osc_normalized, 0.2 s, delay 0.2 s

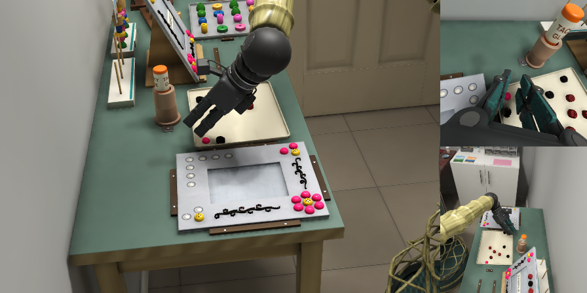R 685 72 873, 63 -14 -77, -21 -98 0, 21. Camera 409 1018 1510, 20 -79 -58, -98 -20 -6

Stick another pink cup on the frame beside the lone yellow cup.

[-0.003, 0.003, -0.044, 0.001, 0.001, -0.049, 0.63]
